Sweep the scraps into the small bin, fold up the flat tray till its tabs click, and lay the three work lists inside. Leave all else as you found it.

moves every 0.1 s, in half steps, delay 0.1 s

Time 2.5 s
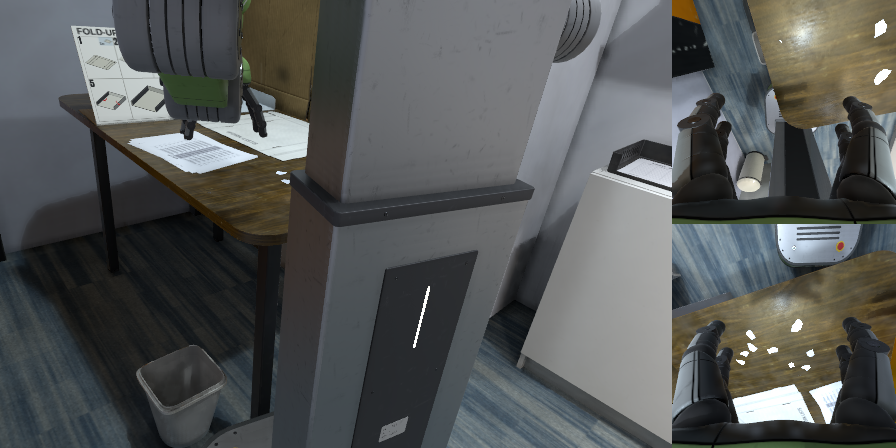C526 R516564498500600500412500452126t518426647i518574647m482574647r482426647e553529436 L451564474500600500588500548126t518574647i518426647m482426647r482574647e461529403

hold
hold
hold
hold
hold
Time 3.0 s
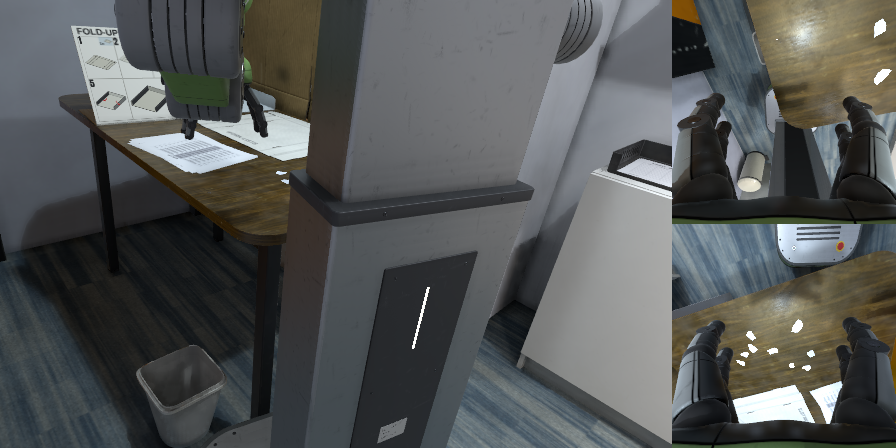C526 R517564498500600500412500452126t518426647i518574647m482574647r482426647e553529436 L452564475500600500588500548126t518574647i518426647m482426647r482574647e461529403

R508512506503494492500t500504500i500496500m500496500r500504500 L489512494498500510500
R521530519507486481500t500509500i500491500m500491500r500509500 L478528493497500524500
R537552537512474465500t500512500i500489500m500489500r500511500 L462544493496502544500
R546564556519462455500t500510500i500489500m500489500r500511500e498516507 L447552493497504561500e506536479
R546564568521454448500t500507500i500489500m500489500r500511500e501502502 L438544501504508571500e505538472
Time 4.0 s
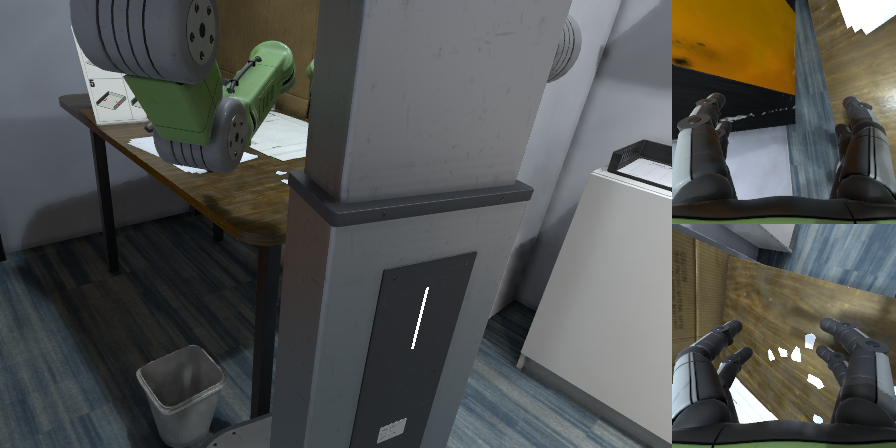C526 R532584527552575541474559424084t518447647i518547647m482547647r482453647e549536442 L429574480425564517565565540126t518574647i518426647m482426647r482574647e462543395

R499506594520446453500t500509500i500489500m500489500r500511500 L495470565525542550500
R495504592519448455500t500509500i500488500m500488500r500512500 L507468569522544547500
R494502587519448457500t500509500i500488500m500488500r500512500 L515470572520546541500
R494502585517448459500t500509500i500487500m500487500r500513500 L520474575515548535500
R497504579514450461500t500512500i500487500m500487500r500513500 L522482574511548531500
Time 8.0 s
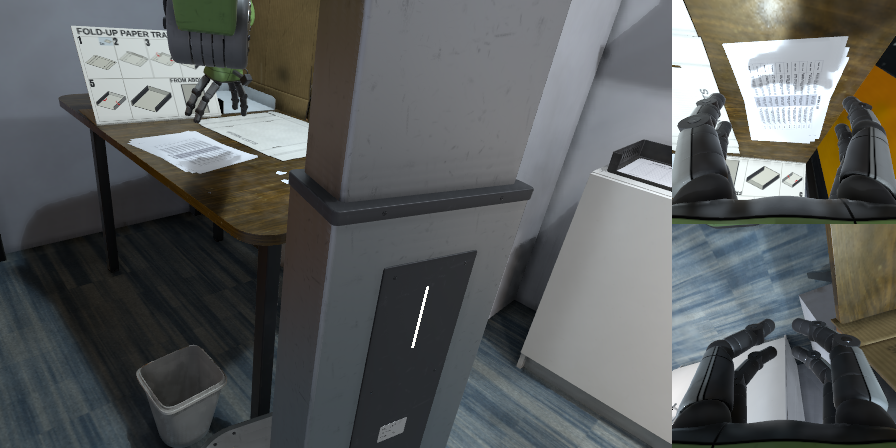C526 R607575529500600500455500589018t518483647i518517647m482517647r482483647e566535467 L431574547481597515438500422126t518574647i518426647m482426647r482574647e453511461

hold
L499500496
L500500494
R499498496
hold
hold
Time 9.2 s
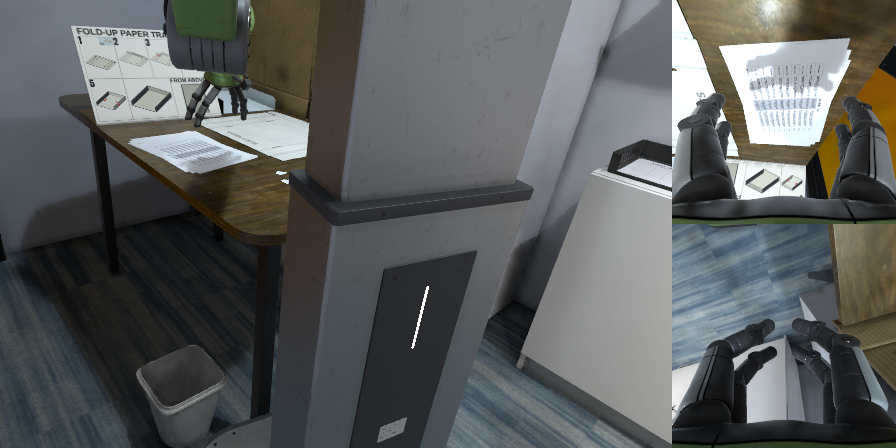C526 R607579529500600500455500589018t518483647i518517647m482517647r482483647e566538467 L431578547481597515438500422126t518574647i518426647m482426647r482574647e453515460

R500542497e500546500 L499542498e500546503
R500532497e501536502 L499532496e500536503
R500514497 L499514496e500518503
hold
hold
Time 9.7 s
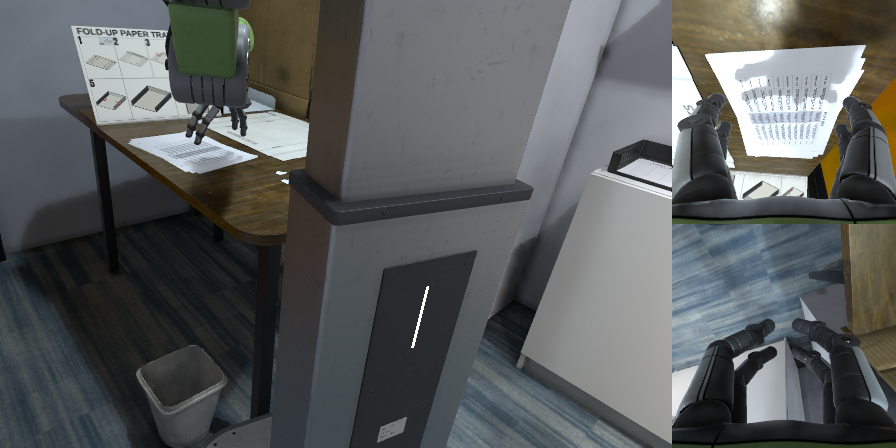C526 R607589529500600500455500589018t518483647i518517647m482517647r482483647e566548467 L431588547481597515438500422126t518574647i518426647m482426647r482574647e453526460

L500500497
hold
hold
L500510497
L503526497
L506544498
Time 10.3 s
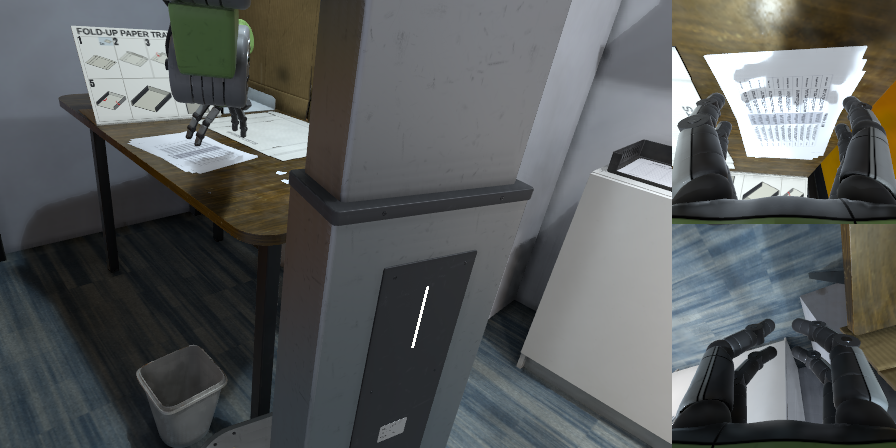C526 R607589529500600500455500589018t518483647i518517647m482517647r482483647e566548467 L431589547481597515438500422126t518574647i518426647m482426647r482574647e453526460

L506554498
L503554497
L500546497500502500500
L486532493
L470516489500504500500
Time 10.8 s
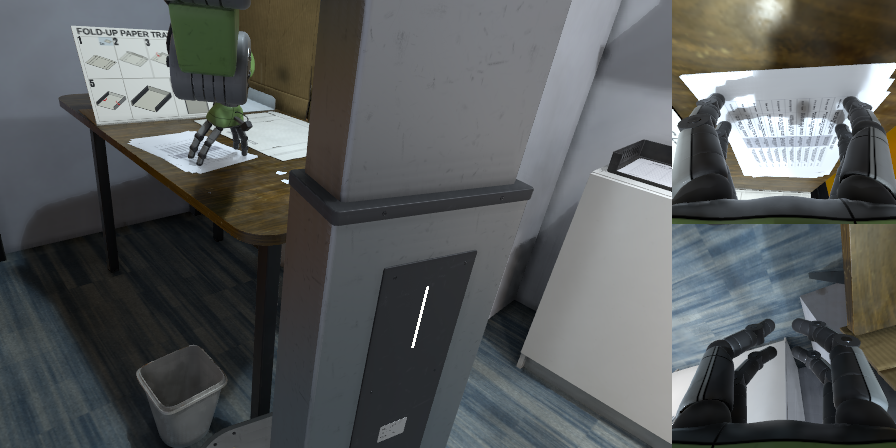C526 R607589529500600500455500589018t518483647i518517647m482517647r482483647e566548467 L432603547481597515437500422126t518574647i518425646m482426647r482574647e454530461

L457512484500508500500
L450510482500508500500
L447510482500508500500
L446510483500508500500t500501500i500502501
L445510482500508500500
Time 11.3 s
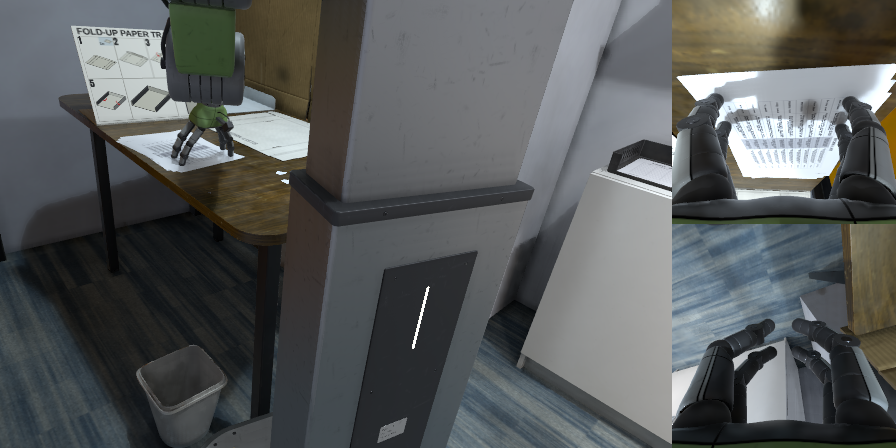C526 R607589529500600500455500589018t518483647i518517647m482517647r482483647e566548467 L421603545482597516432500426126t518573647i518425646m482426647r482574647e449531460

L447510482500508500500
L453512483500508500500i500503501
L460512484500506500500t500502499
L473512487
hold
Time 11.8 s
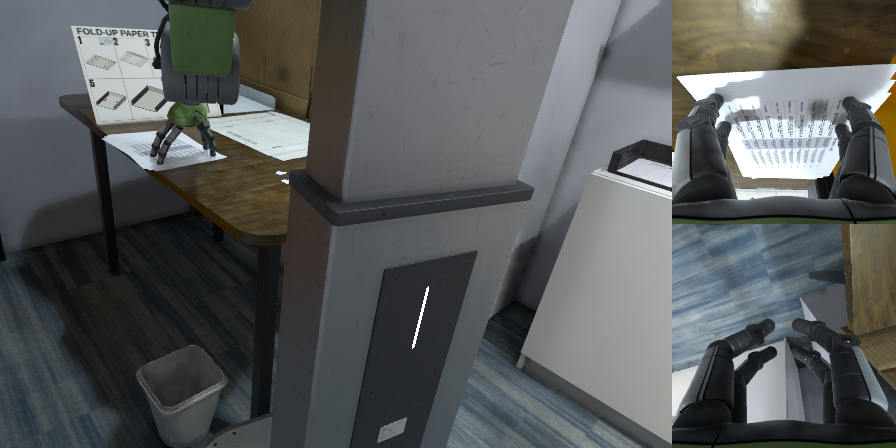C526 R607589529500600500455500589018t518483647i518517647m482517647r482483647e566548467 L409603542483597517428500431126t518573647i518425646m482426647r482574647e443532458

hold
Li500504502
L498510494t500499500i500505501m500502500r500498500
L498498494t500493500i500509501m500507500r500493500
L496482493t500488500i500513501m500512500r500488500
L494458487502502499500t500488501i500513501m500511500r500489500
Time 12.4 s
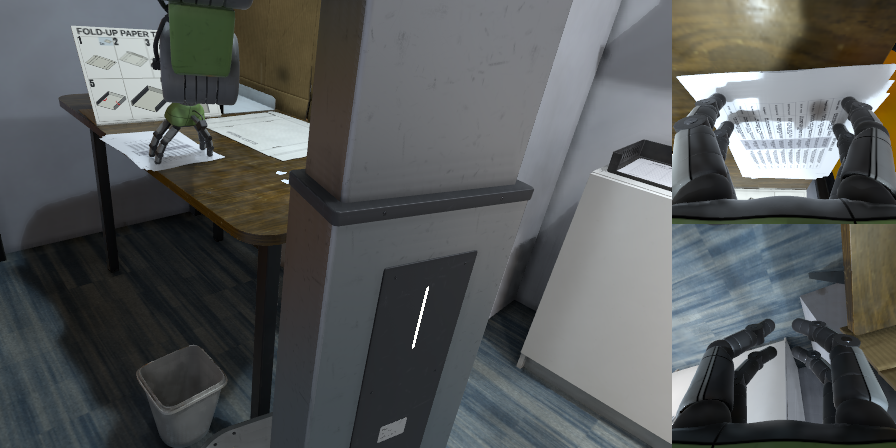C526 R607589529500600500455500589018t518483647i518517647m482517647r482483647e566548467 L409602541483597517428500431124t518570647i518430646m482431647r482569647e442532458

L490438474502506499500t500491500i500511500m500511500r500489500
L477446437500512494500t500494500i500511500m500511500r500489500
L460464402498518491500t500496500i500511500m500511500r500489500
R497498497 L449478377498522489500t500495500i500511500m500511500r500489500
L445482370499524487500t500493500i500511500m500511500r500489500
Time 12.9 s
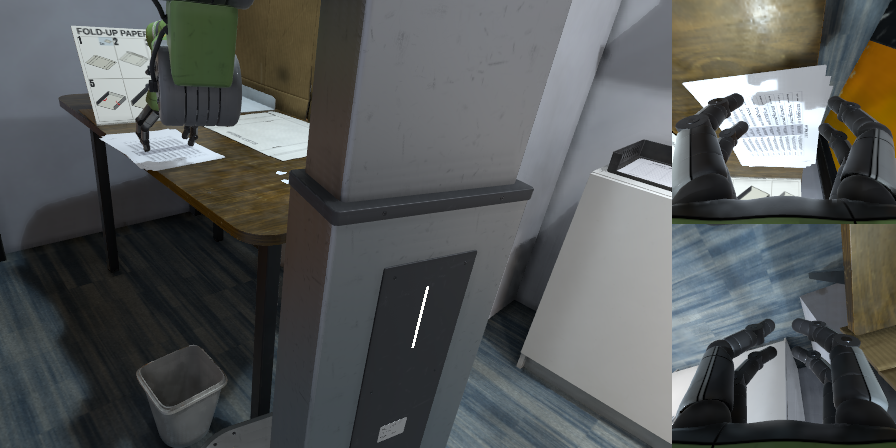C526 R607589529500600500455500589018t518483647i518517647m482517647r482483647e566548467 L403590526489598519421503438092t518556647i518448647m482449647r482551647e441534446

L444484368498524489500t500492500i500511500m500511500r500489500
L444482368498526489500t500491500i500511500m500511500r500489500e484512429
L446482367498526489500t500491500i500510500m500505500r500495500e482508436
L446484367498524489500t500491500i500505500m500505500r500495500
L444482366497524487500t500492500i500504500m500504500r500496500
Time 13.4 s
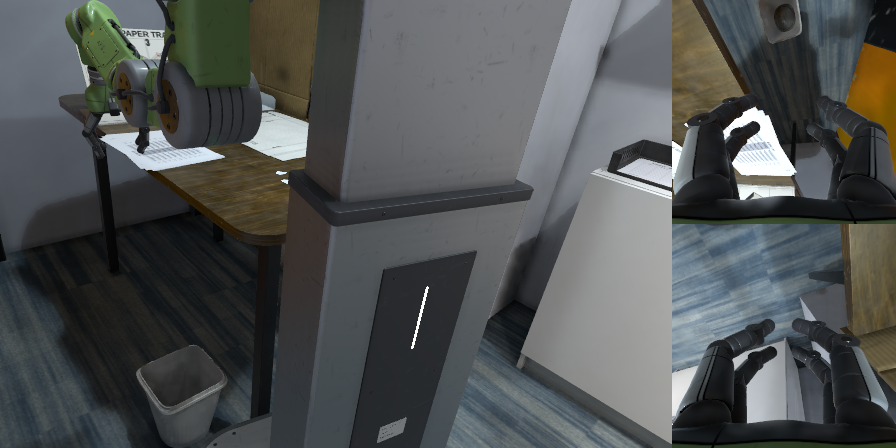C526 R607589529500600500455500589018t518483647i518517647m482517647r482483647e566548467 L387585489505598520409513460061t518542647i518465647m482463647r482537647e437539421

L444484366497526487500t500498499i500505499m500505499r500495499
L445484370498526489500t500484496i500526493m500526493r500474493
L449484377498524489500t500496500i500501500m500501500r500499500
L457486392496520490500t500498501i500494501
L462488411498516491500
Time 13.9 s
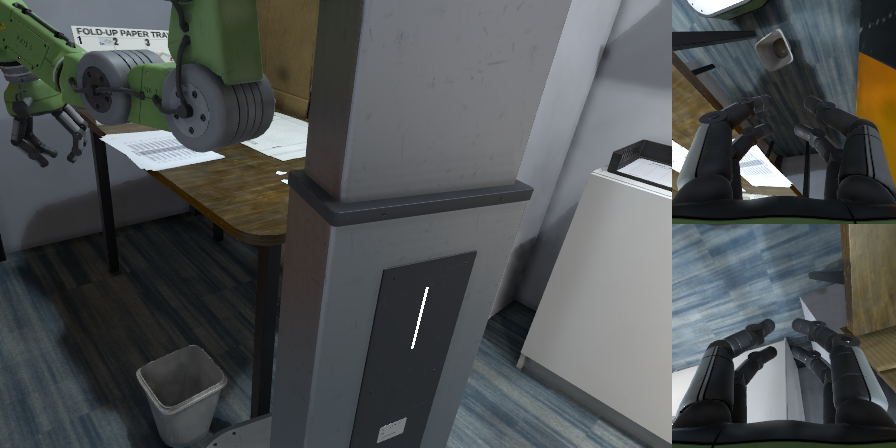C526 R607589529500600500455500589018t518483647i518517647m482517647r482483647e566548467 L375582459518597518405521478039t518531646i518476645m482476645r482524645e432535413

L472490434499512496500
L482492455499510496500
L493496474
L498498489
hold
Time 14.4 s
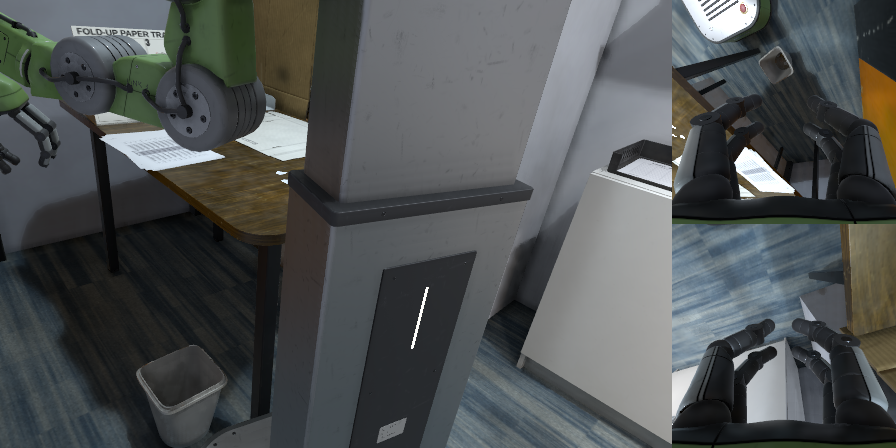C526 R607589529500600500455500589018t518483647i518517647m482517647r482483647e566548467 L370580446523596515404525486050t518533647i518467646m482467647r482533647e426531409

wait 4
L500498500
hold
hold
hold
R502500499 L502500499
R502506499e500508500 L502506499e500510500
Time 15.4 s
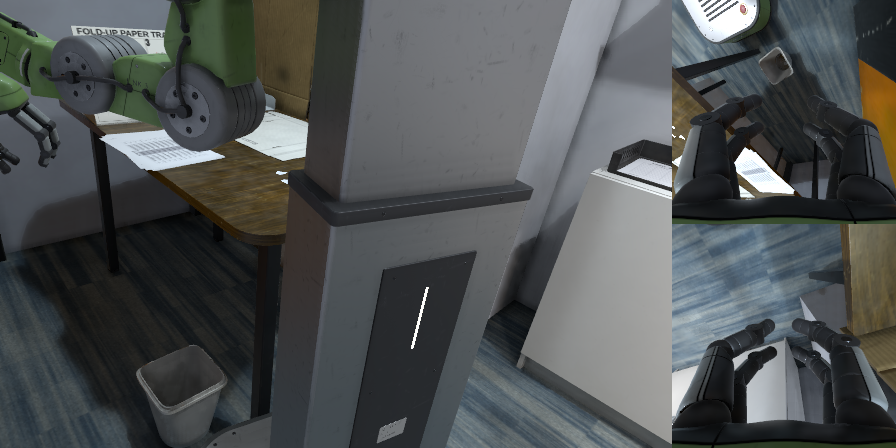C526 R607589529500600500455500589018t518483647i518517647m482517647r482483647e566548467 L370580446523596515404525486050t518533647i518467646m482467647r482533647e426531409

R500514497e500518500 L502514499e500520500
R500524497e500526500 L502524499e500526500
R502530499e500532500 L499532498e500532500
R502540499e500540500 L499540498e498540501
R500548500e500548500 L502546499e500548500
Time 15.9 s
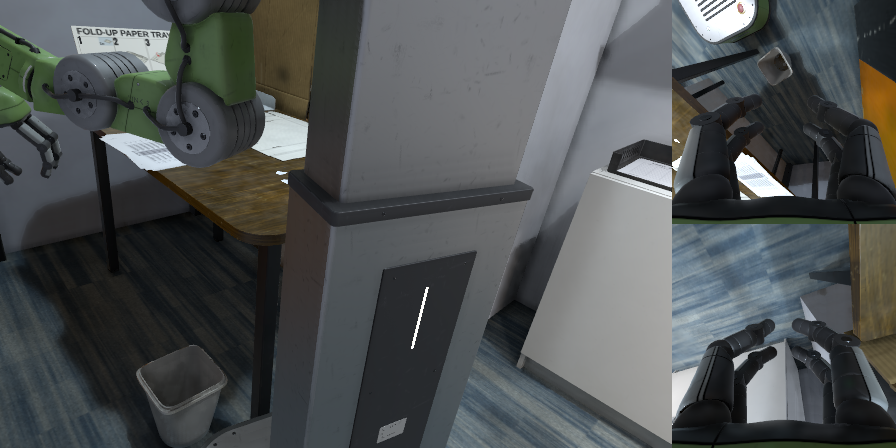C526 R607595529500600500455500589018t518483647i518517647m482517647r482483647e566553467 L370586446523596515404525486050t518533647i518467646m482467647r482533647e426536409

R499554498e499552498 L502552499e503552500
R502552499e499552498 L502554499e500552500
R500550497e499548498 L499550498e500550500
R500546497e500546500 L500544497e500546500
R500544497e500544500 L500542497e500544500
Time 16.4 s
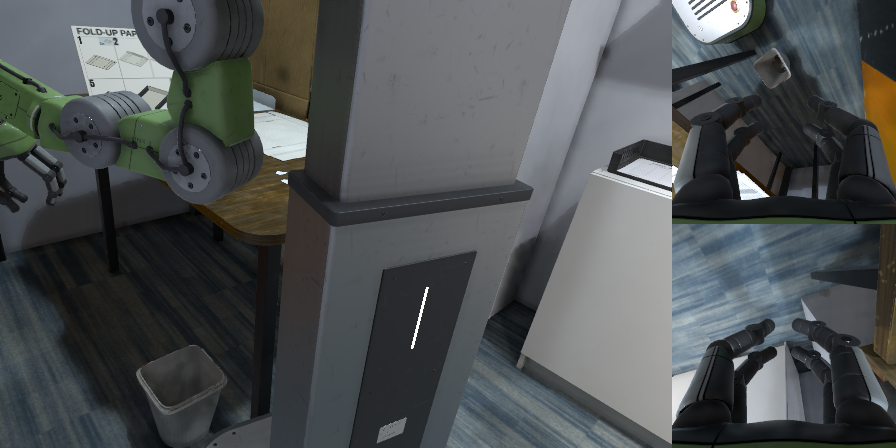C526 R607609529500600500455500589018t518483647i518517647m482517647r482483647e566566467 L370600446523596515404525486050t518533647i518467646m482467647r482533647e426550409

R502542499e500544500 L502544499e500544500
R502542499e500544500 L500544500e500546500
R500544500e500546500 L502544499e500546500
R500546500e500546500 L502544499e500546500
R502542499e500544500 L502542499e500544500
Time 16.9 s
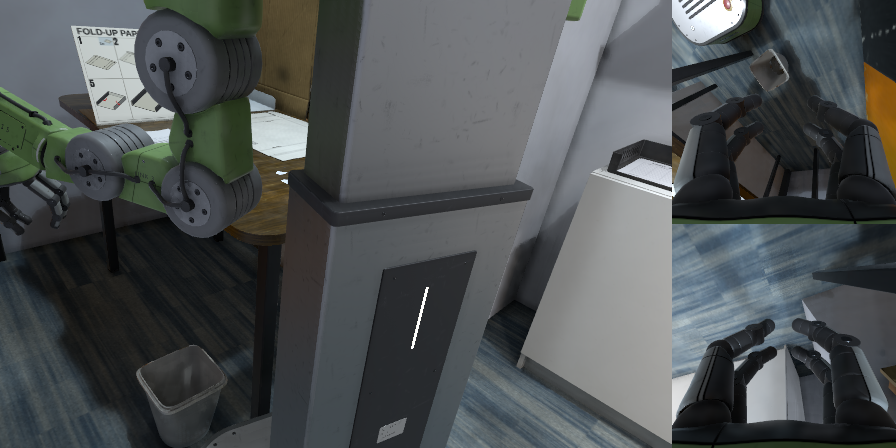C526 R607621529500600500455500589018t518483647i518517647m482517647r482483647e566579467 L370612446523596515404525486050t518533647i518467646m482467647r482533647e426562409

R500542497e500544500 L499542498e500544500
R500542497e500544500 L499542498e500544500
R500544500e500544500 L502544499e500544500
R500544500e500544500 L502544499e500544500
R502542499e500544500 L502542499e500544500
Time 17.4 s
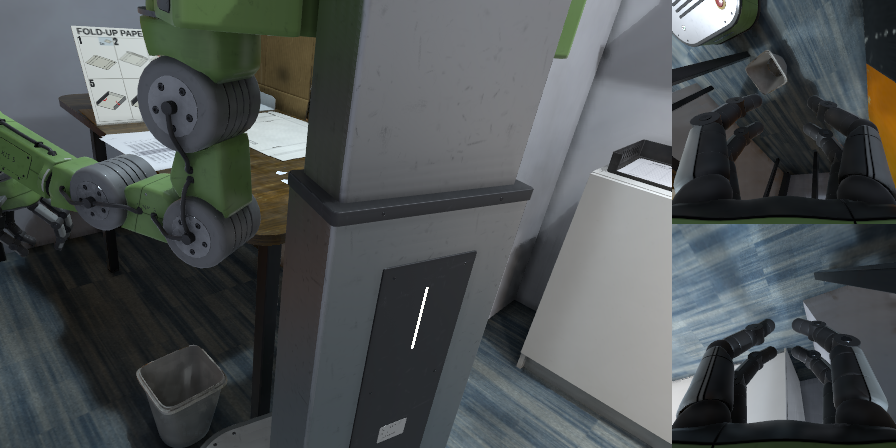C526 R607633529500600500455500589018t518483647i518517647m482517647r482483647e566590467 L370624446523596515404525486050t518533647i518467646m482467647r482533647e426574409

R500540497e500544500 L500542497e500544500
R502542499e500544500 L502542499e500544500
R500544500e500544500 L500542500e500544500
R500542500e500542500 L500542500e500542500
R499540498e499540498 L500540500e500540500
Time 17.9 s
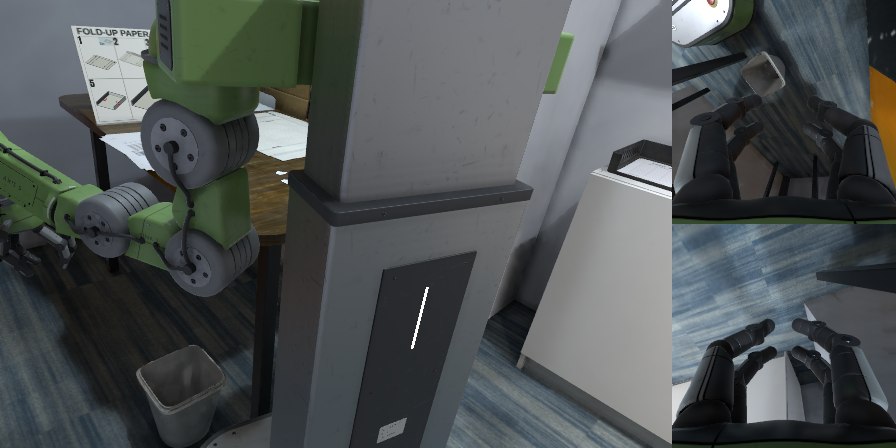C526 R607645529500600500455500589018t518483647i518517647m482517647r482483647e566602467 L370635446523596515404525486050t518533647i518467646m482467647r482533647e426585409

R500538497e499540498 L500538497e500540500
R502538499e500540500 L500538497e500540500
R502534499e501538502 L502534499e500538500
R502528499e501534502 L502528499e500532500
R500518500e500526503 L500518500e498524501
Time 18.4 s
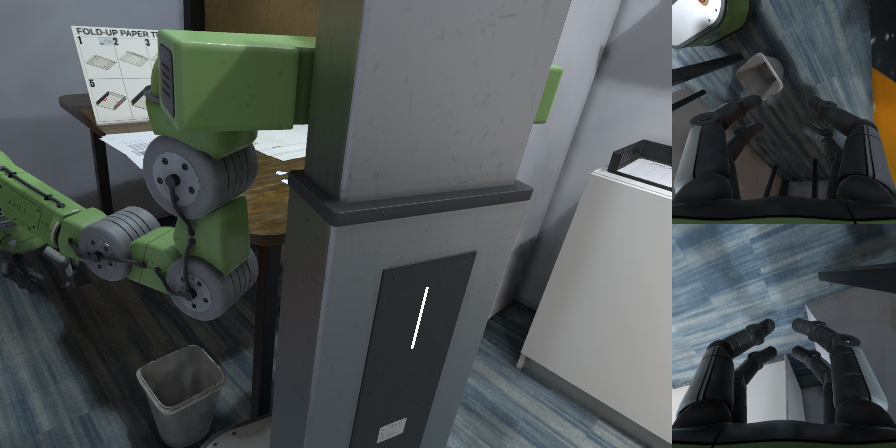C526 R607655529500600500455500589018t518483647i518517647m482517647r482483647e566613467 L370646446523596515404525486050t518533647i518467646m482467647r482533647e426596409

R500510500e500514503 L500510500e498512501
Re500504500
L500500497
R500500497
hold
hold
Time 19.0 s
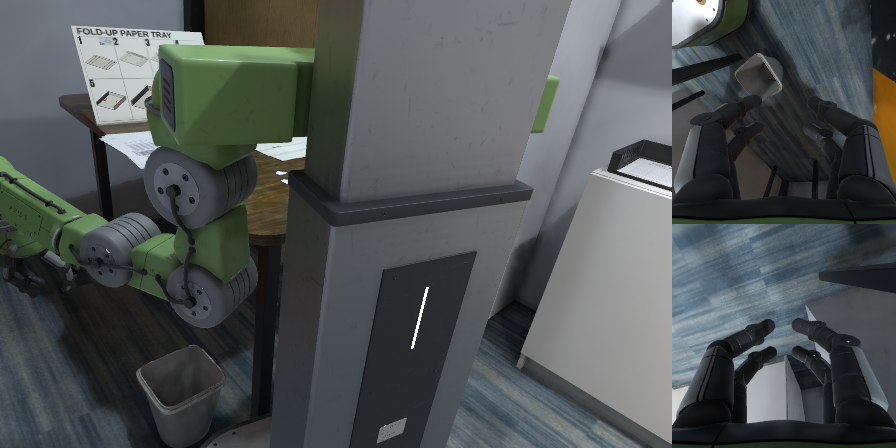C526 R607657529500600500455500589018t518483647i518517647m482517647r482483647e566616467 L370647446523596515404525486050t518533647i518467646m482467647r482533647e426599409

L504508502500498500500
L510524505500496500500
L518546508499490498500
L526566512497486497500
L536588517499480496500
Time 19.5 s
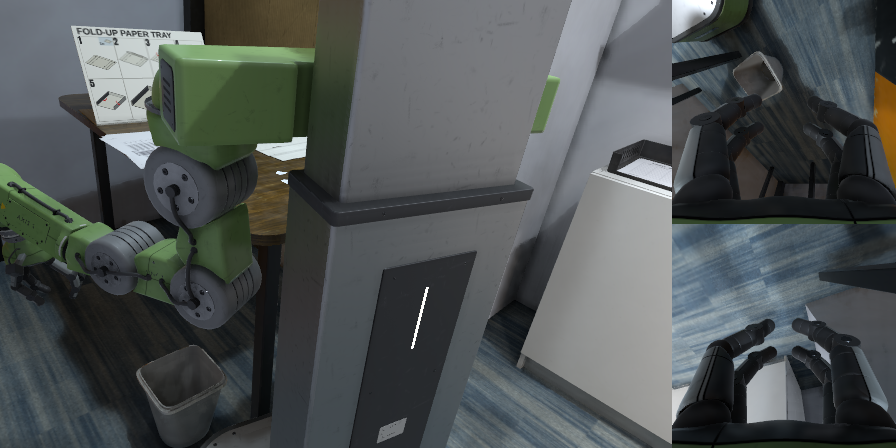C526 R607657529500600500455500589018t518483647i518517647m482517647r482483647e566616467 L373657448523596515406526480050t518533647i518467646m482467647r482533647e429605409

L544606520499476496500
L547618523498474494500
L548622525498474494500
L548622525499474496500
L549622523499472496500
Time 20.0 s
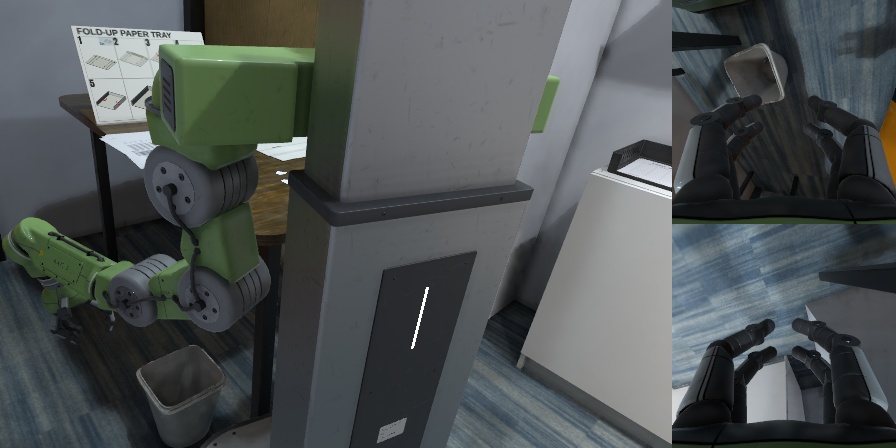C526 R607657529500600500455500589018t518483647i518517647m482517647r482483647e566616467 L384684454525595518413530460050t518533647i518467646m482467647r482533647e436617408

L549622523499472496500
L548620525499472496500
L547618523499474496500
L544612523500478497500
L534596521500484500500
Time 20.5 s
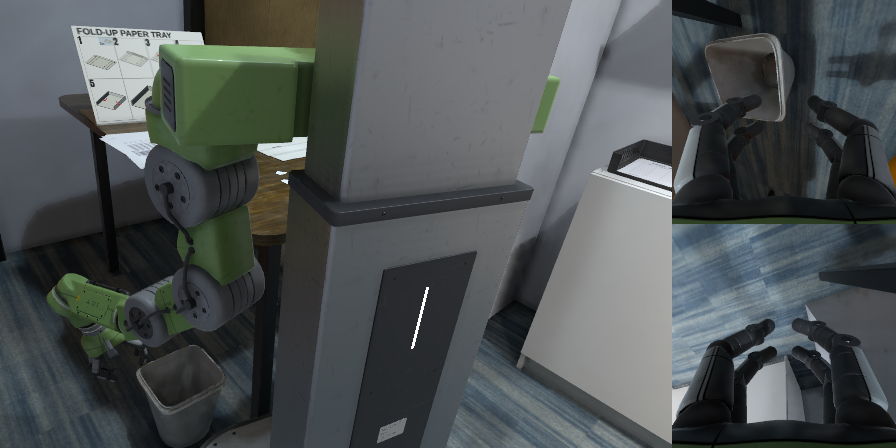C526 R607657529500600500455500589018t518483647i518517647m482517647r482483647e566616467 L397716461526594522427534440050t518533647i518467646m482467647r482533647e441627408

L527582519500488500500
L522568516
L517558514
L515552514501498502500
L512550514
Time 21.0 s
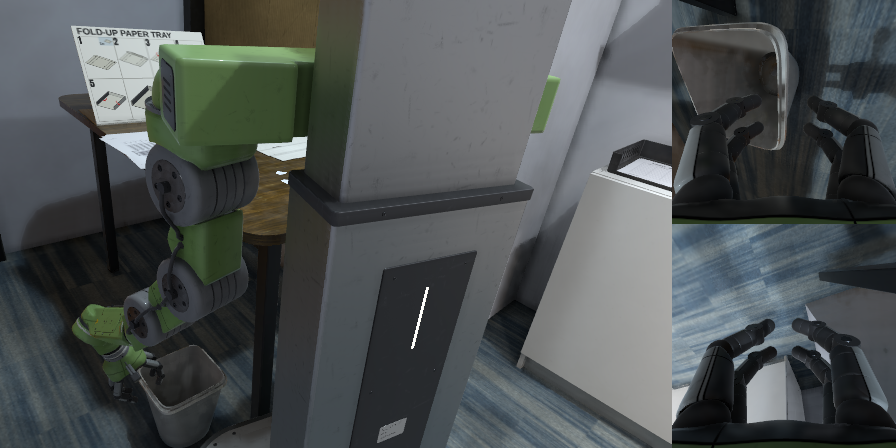C526 R607657529500600500455500589018t518483647i518517647m482517647r482483647e566616467 L404738466525594523432534435050t518533647i518467646m482467647r482533647e437632414

L510544512e480506523
L509538511
L508526506
L503510503
hold
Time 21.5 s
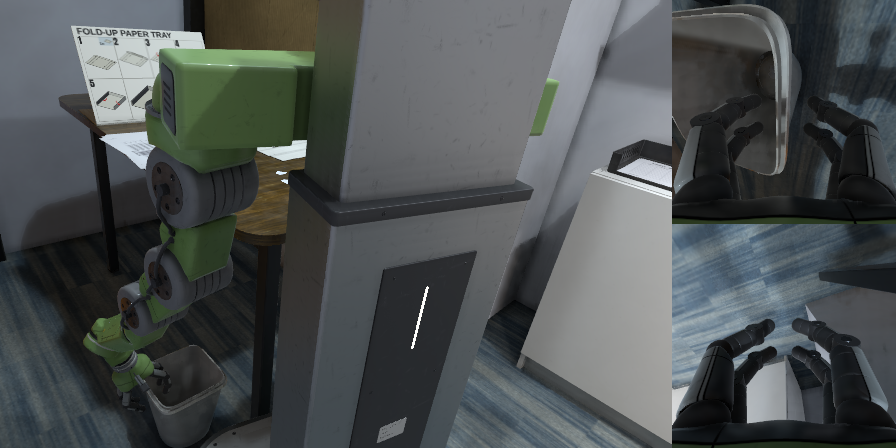C526 R607657529500600500455500589018t518483647i518517647m482517647r482483647e566617467 L406746468524594524432534435050t518533647i518467646m482467647r482533647e432632419

hold
Lt500499500m500501500r500499500
Lt500495500i500505500m500505500r500495500
Lt500495500
Lt500495500m500505500r500495500
Lt500495500i500505500m500505500r500495500
Lt500495500i500505500m500505500r500495500
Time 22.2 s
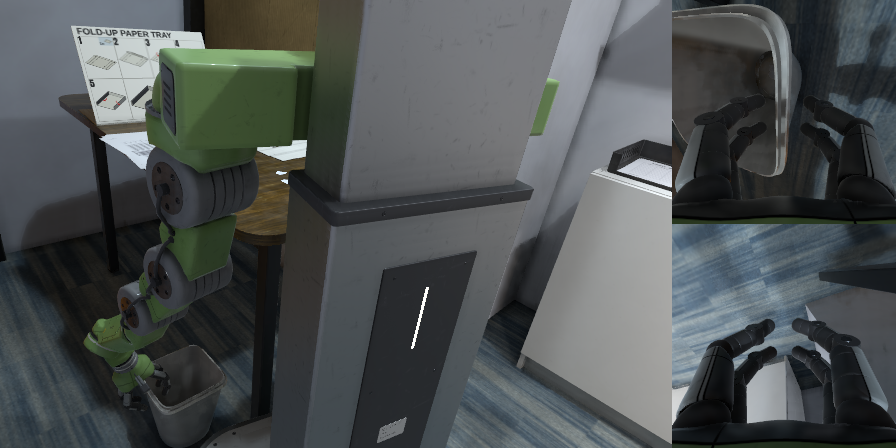C526 R607657529500600500455500589018t518483647i518517647m482517647r482483647e566617467 L406747468524594524432534435040t518527647i518472646m482472647r482528647e432632419

Lt500495500m500505500r500495500
Lt500495500i500505500m500505500r500495500
Lt500495500i500504500m500505500r500495500
Lt500495500i500504500m500505500r500495500
Lt500495500i500504500m500505500r500495500
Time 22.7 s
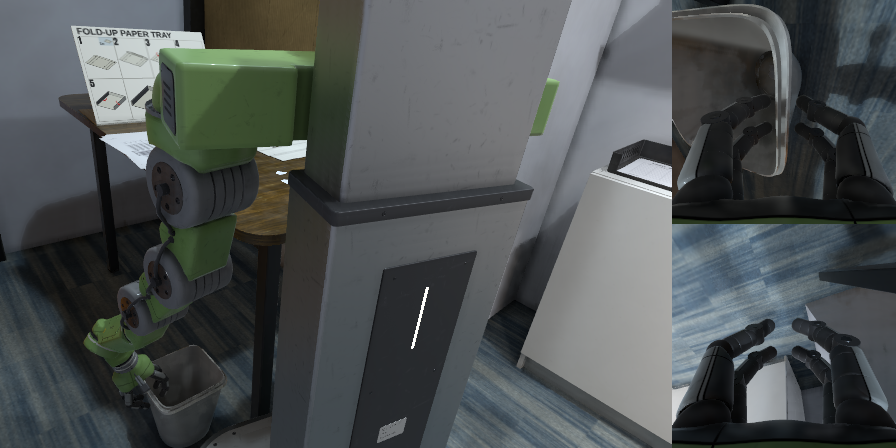C526 R607657529500600500455500589018t518483647i518517647m482517647r482483647e566617467 L406747468524594524432534435026t518520647i518478646m482479647r482521647e432632419

Lt500495500i500504500m500505500r500495500
Lt500495500i500504500m500505500r500495500
Lt500495500i500504500m500505500r500495500
Lt500495500i500504500m500505500r500495500
Lt500495500i500504500m500505500r500495500
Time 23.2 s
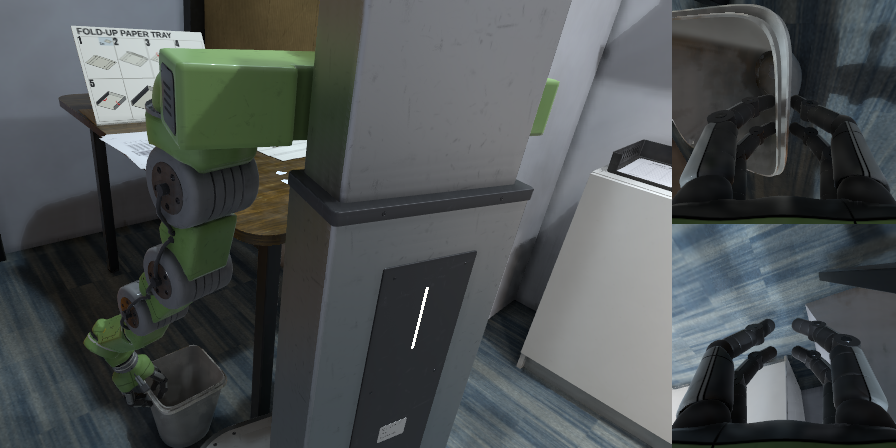C526 R607657529500600500455500589018t518483647i518517647m482517647r482483647e566617467 L406747468524594524432534435012t518512647i518484646m482486647r482514647e432632419

Lt500495500i500504500m500505500r500494500
Lt500495500i500505500m500506500r500494500
Lt500500499m500503500r500495500
Lt500501499i500505500m500501499r500499499
Lt500491496i500509496m500512494r500489494
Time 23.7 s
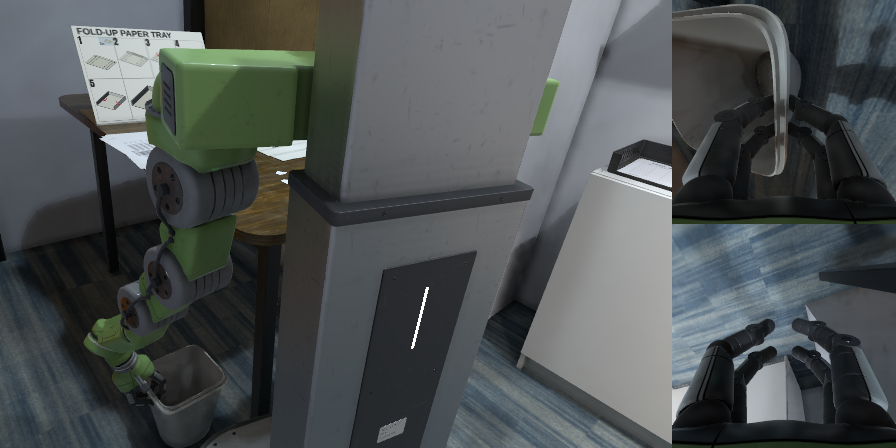C526 R607657529500600500455500589018t518483647i518517647m482517647r482483647e566617467 L406747468524594524432534435002t518507647i518489647m482491648r482508648e432632419

Lt500479489i500526485m500529483r500472483
Lt500469481i500538472m500542470r500459470
Lt500469479i500541468m500544465r500458466
Lm500544465r500459467
L500486500r500459468
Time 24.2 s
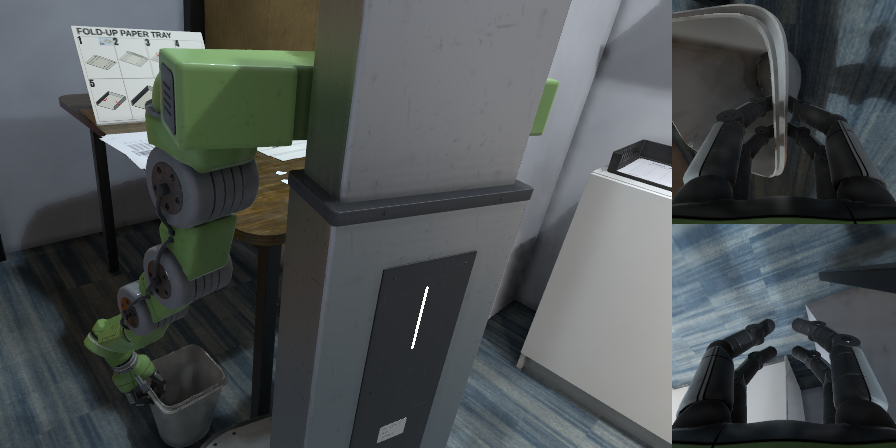C526 R607657529500600500455500589018t518483647i518517647m482517647r482483647e566617467 L406747468524594523432534435000t518504645i518491646m482492646r482505646e432632419

L499470498
L499450498
L499432498
L492416497
L483406493
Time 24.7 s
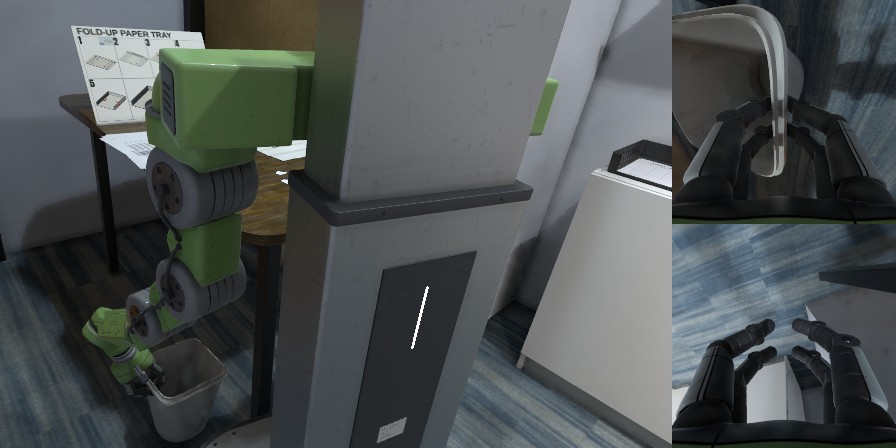C526 R607657529500600500455500589018t518483647i518517647m482517647r482483647e566617467 L406737468524594523432533435000t518504645i518491646m482492646r482504645e439632414

L475398493
L472396490
L471396491
L474402491
L478420493
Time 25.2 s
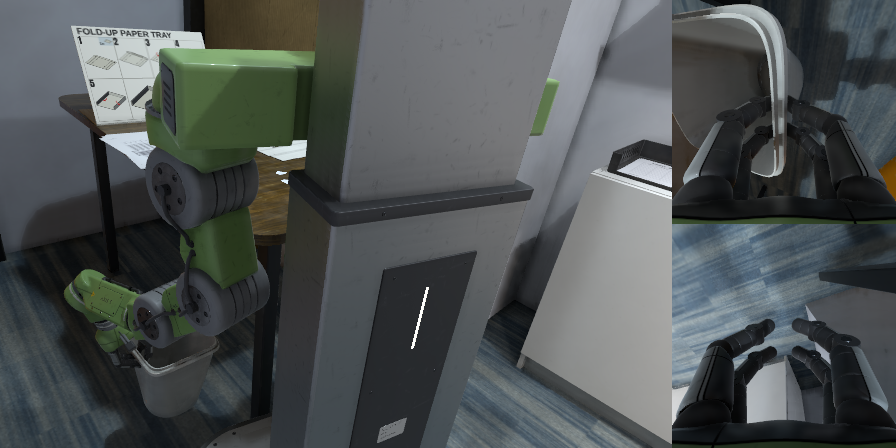C526 R607657529500600500455500589018t518483647i518517647m482517647r482483647e566617467 L399708465523594524432533435000t518503645i518491646m482492646r482504645e444625408

L485444495t500471480i500542467r500460469
L489468496
L494486500
hold
L502498499
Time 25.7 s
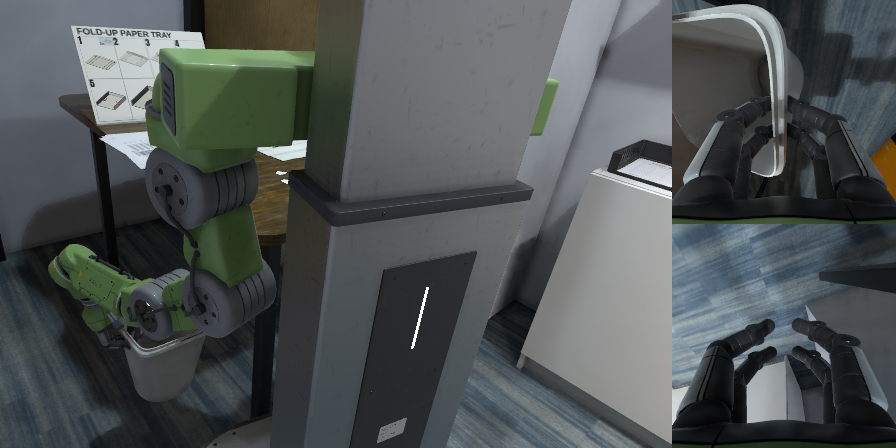C526 R607657529500600500455500589018t518483647i518517647m482517647r482483647e566617467 L396698465524594523432533435000t518504645i518491646m482492646r482504646e444623408

hold
hold
hold
hold
R500494500 L500494500502500499500
